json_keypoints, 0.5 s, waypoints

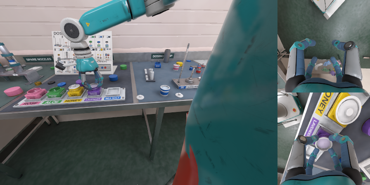R 527 -258 59, 0 0 -100, 47 -88 0, 40, tips 0 -26 123, 26 0 123, 0 27 123, -27 0 123. L 334 218 137, 1 0 -100, -100 1 -1, 59, tips 0 36 123, 36 0 123, 0 -36 123, -36 0 123. Base. Head -54 34. Camera 128 -72 278, 48 -67 -57, -81 -58 0
{"right": {"points": [527.5, -258.3, 179.3, 513.5, -231.8, 59.3, 541.2, -284.5, 59.2], "thumb": [0.0, -26.3, 123.0], "index": [26.3, 0.0, 123.1], "middle": [0.0, 26.6, 123.3], "ring": [-26.8, 0.0, 123.4]}, "left": {"points": [332.8, 217.4, 256.9, 294.2, 217.9, 136.5, 373.5, 217.4, 137.2], "thumb": [0.0, 36.4, 123.3], "index": [36.2, 0.0, 122.9], "middle": [0.0, -36.3, 123.3], "ring": [-36.4, 0.0, 123.1]}, "base": [0.0, 0.0, 0.000], "head": [-0.950, 0.602]}

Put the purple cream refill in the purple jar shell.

{"right": {"points": [527.4, -258.5, 183.9, 512.2, -228.6, 63.9, 542.1, -288.1, 63.8], "thumb": [0.0, -30.3, 123.0], "index": [30.5, 0.0, 123.2], "middle": [0.0, 30.7, 123.4], "ring": [-30.8, 0.0, 123.5]}, "left": {"points": [332.7, 217.4, 256.9, 294.0, 217.9, 136.5, 373.6, 217.4, 137.2], "thumb": [0.0, 36.5, 123.2], "index": [36.0, 0.0, 123.0], "middle": [0.0, -36.6, 123.3], "ring": [-36.3, 0.0, 123.1]}}
